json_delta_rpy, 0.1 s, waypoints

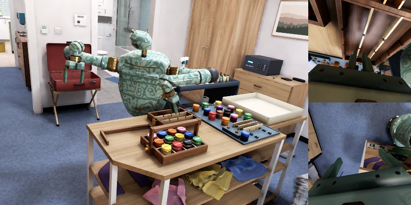R 471 -330 184, 20 1 -98, -93 31 -19, 110. L 391 321 95, -35 29 -89, -63 -78 -1, 17. Base. Camera 1683 562 617, -90 -26 -35, -31 94 10

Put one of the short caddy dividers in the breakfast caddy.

{"right": {"position": {"x": 0.3, "y": 0.2, "z": -0.1}, "rotation": {"roll": 0.0, "pitch": 0.1, "yaw": 0.0}}, "left": {"position": {"x": -0.6, "y": -0.2, "z": -1.1}, "rotation": {"roll": -0.6, "pitch": -0.3, "yaw": 0.0}}, "base": {"forward": 0.0, "left": 1.1, "turn_left": 2.3}}
